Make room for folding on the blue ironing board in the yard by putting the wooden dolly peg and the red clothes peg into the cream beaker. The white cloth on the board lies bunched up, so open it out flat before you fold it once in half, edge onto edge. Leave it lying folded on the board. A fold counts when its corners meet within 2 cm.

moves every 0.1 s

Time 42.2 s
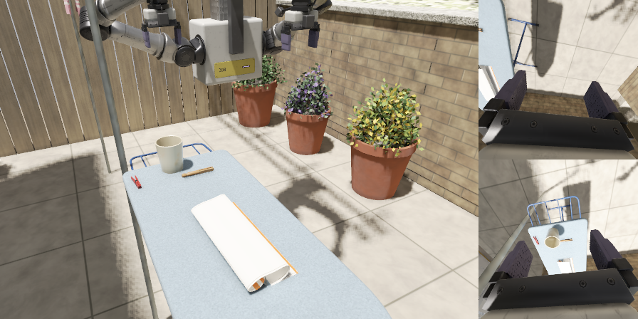C529 R431555553500600500589500545094e363540585 L546557542500600500589500545094e571527618

hold
B501500498
B505500492
B511500484
B517500475
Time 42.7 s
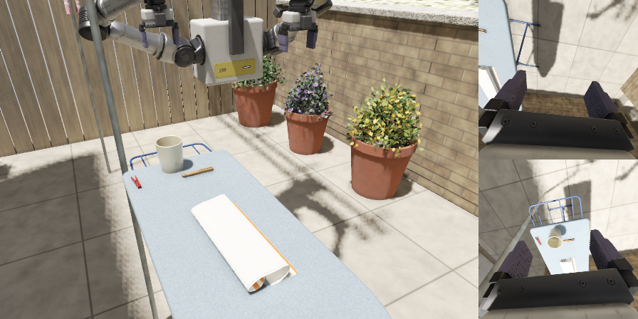C529 R429555552500600500591500542094e362540586 L543557538500600500591500542094e570527614

B522501467
B527501459
B532502452
B538504446
B543506440
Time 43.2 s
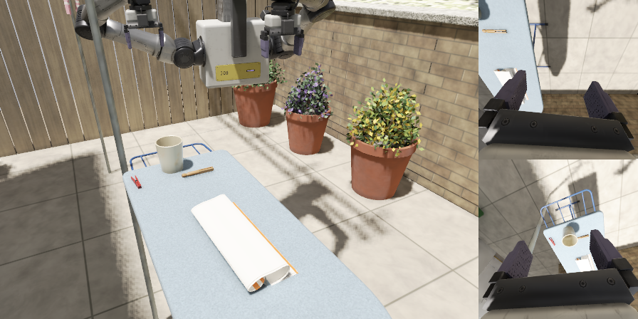C529 R417555547500600500597500526094e357540592 L526557513500600500597500526094e567527587

B547509435
B551512430
B554515425
B556519421
B557524419
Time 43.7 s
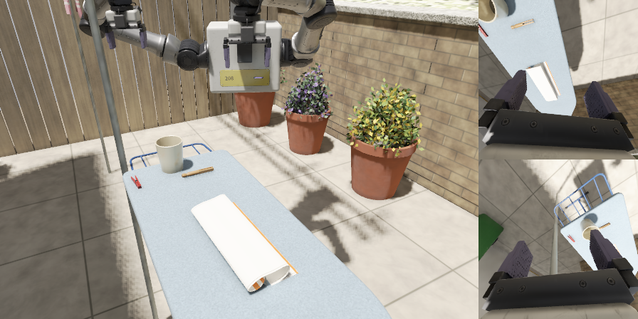C529 R403555544500600500600500498094e357540603 L499557482500600500600500498094e558527542

B558528418
B557532418
B554536418
B551538418
B548540419
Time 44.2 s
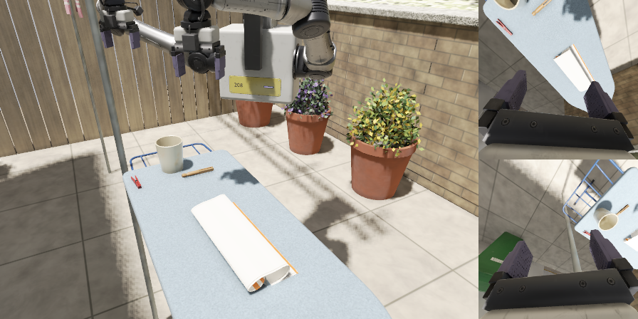C529 R398555547500600500595500468094e371540617 L470557458500600500595500468094e544527497

B543541422
B538542425
B533541430
B528538435
B523536440
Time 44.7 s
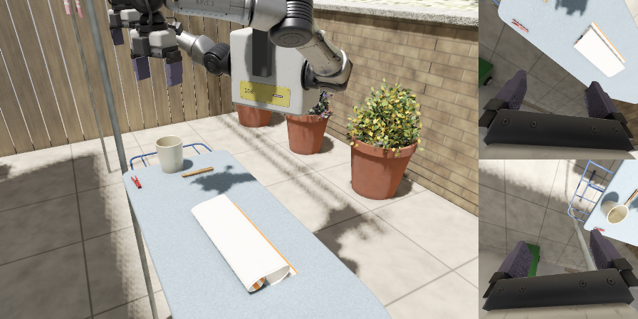C529 R402555555500600500583500444094e395540630 L448557450500600500583500444094e528527467

B519533446
B516529453
B512524460
B508520467
B506515475
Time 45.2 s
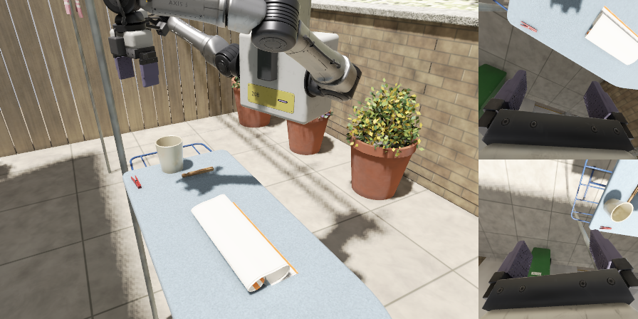C529 R408555562500600500573500431094e414540637 L437557451500600500573500432094e518527454

B503508483
B500502492
hold
hold
hold
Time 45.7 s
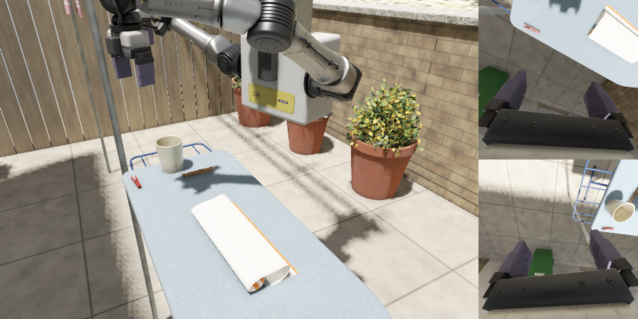C529 R409555564500600500571500430094e418540639 L435557452500600500571500430094e515527453

hold
hold
L500501501500500500460
L503507504499501502460
L507515508498502503460
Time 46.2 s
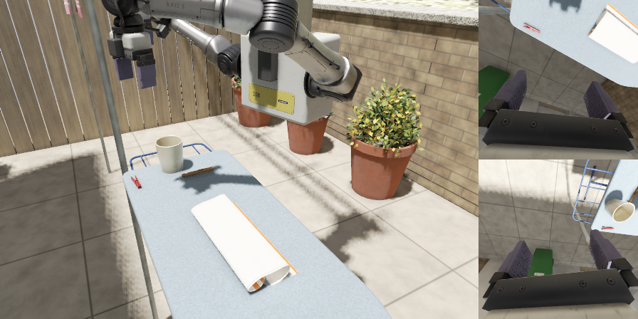C529 R409555564500600500571500430094e418540639 L436559453498600499571500429094e517527452

L513527515497504506500
L517538521496505508460
L520544524496506509460e526500479
L521546525495507510461e522500484
L521546526494507510500e517501488
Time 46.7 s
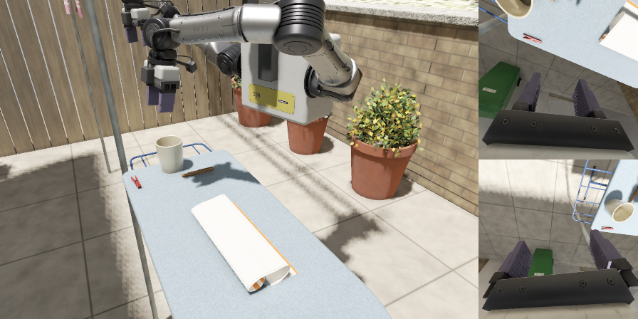C529 R409555564500600500571500430094e418540639 L446581465482598491562504422049e529527441

L522546526495506510500e511502491
L521545526495506509500e506501495
L521545525494506509500
L520543525494506508500
L520543525494506508500
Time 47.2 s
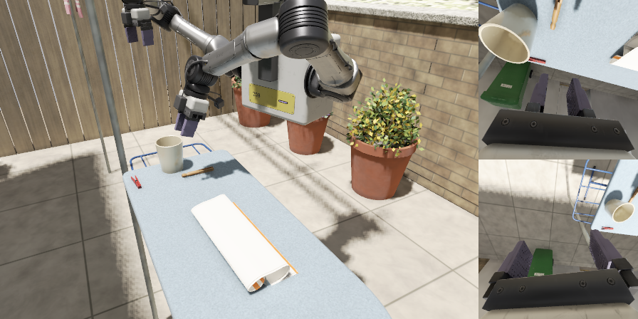C529 R409555564500600500571500430094e418540639 L456605479464592483553504415033e531528440

L520543524493506509500
L519543523493505508500
L517541521494504508500
L515539519495504507500e472527507
L509535513496503505500e475526506
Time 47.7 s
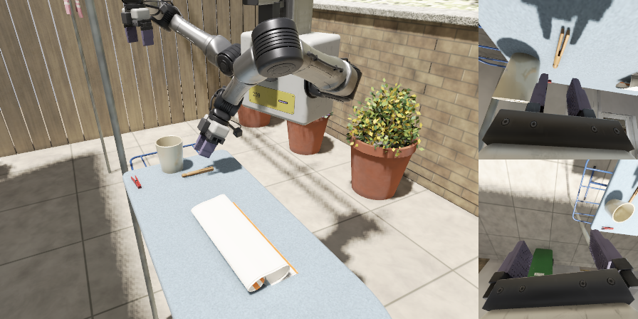C529 R409555564500600500571500430094e418540639 L466628491450583476544501410033e518539442

L504529507497502503500
L500521502
L499513500
L499506499
hold
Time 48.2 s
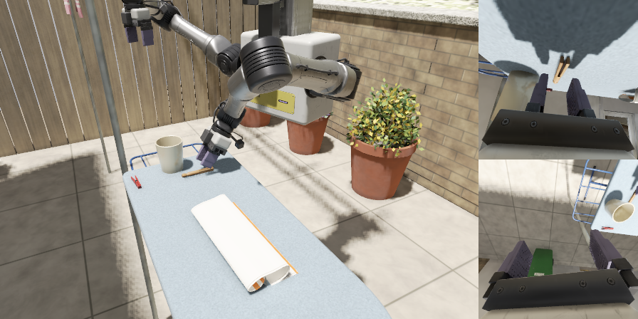C529 R409555564500600500571500430094e418540639 L466636491448582475544500410033e512548443

hold
L500500500
L500501500
L499508499
L498514498
L498512498
L499507499
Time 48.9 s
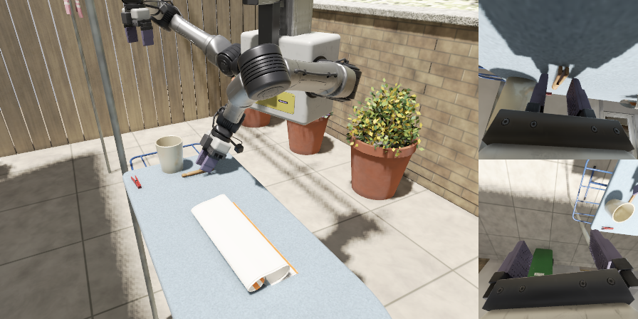C529 R409555564500600500571500430094e418540639 L465640491448582475544500410033e511552442

Le498500502
L500501500
hold
L500500500500500500495
hold
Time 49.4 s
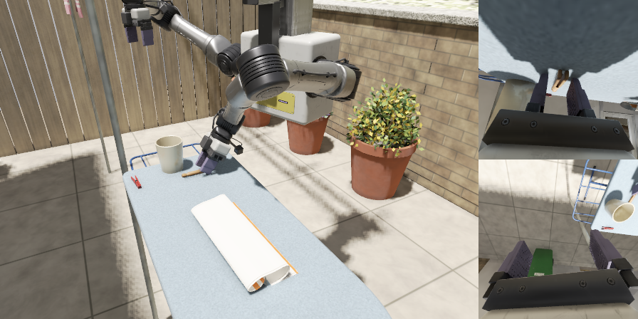C529 R409555564500600500571500430094e418540639 L465641491448582475544500410033e510552443

hold
L500500500500500500495
L500500500500500500495
L500500500500500500495
L500500500500500500495
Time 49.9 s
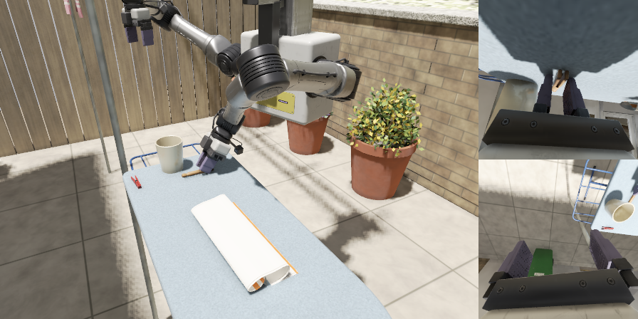C529 R409555564500600500571500430094e418540639 L465641491448582475543500410021e510552443

L500500500500500500495
L500500500500500500495
L500500500500500500495
L500500500500500500496
hold
L500500500500500500496
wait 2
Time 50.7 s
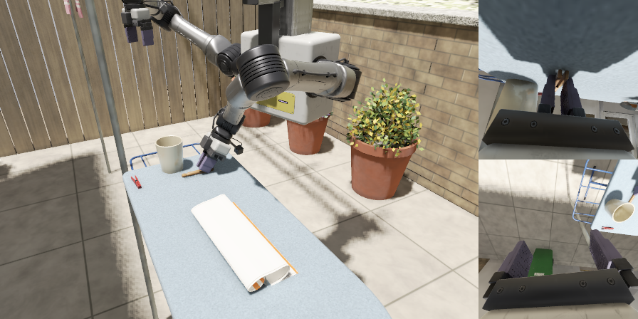C529 R409555564500600500571500430094e418540639 L465641491448582475543500410013e510552443

L500494500501500500500
L499486500502499499500
L497475501503498498500
L495466502505497497500e514469501
L492459503509495495500e519465501
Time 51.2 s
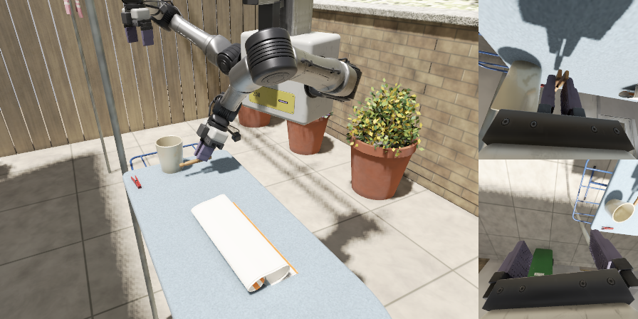C529 R409555564500600500571500430094e418540639 L463629491452585479547504412013e515543442

L488456504513492492500
L482454506518488488500
L478453509522485485500
L477455511523483483500
L478459511522482482500
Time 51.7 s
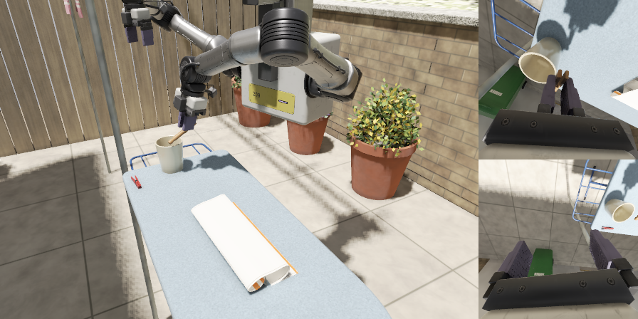C529 R409555564500600500571500430094e418540639 L453604495477597504571519432013e522534442

L479470511521482480500
L479482511520482478500
L479494510517483478500
L480501509515485479500
L485504507511488483500
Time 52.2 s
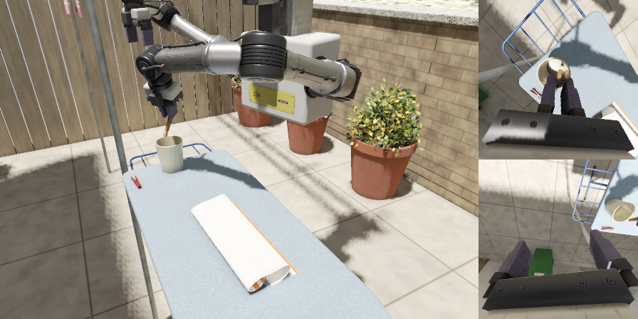C529 R409555564500600500571500430094e418540639 L441598500509593534592505462013e510545446

L490503505506492489500
L496502502503496495500
L499501501
hold
hold
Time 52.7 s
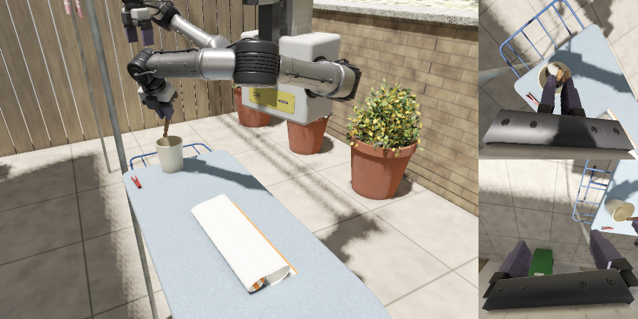C529 R409555564500600500571500430094e418540639 L440598501513591539595500467013e507548448

L500507500e499499501
L500514500
L500522500
L500528500
L500530500
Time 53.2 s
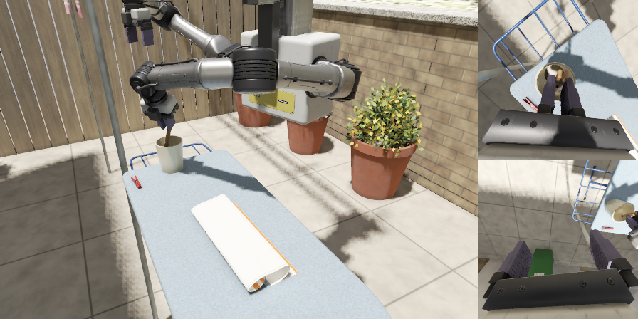C529 R409555564500600500571500430094e418540639 L440609501513591539594500467013e506552447

L500529500
L500525500
L500521500e497508501
L500518500
L500515500
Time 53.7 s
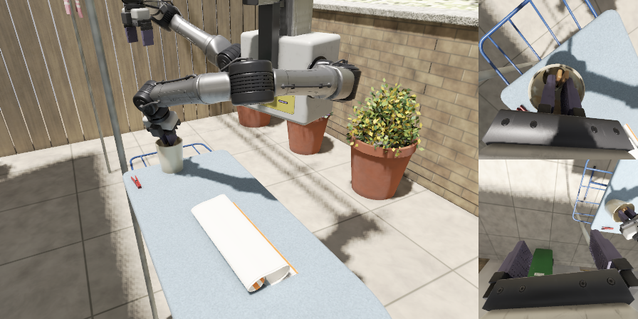C529 R409555564500600500571500430094e418540639 L440621501513591539594500467013e504559447

L500512500
L500509500500500500510
hold
hold
hold
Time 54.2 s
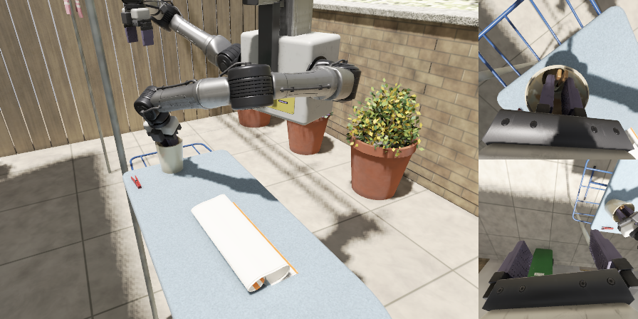C529 R409555564500600500571500430094e418540639 L440624501513591539594500467020e504561447

L500500500
hold
hold
hold
L500493500
L500485500
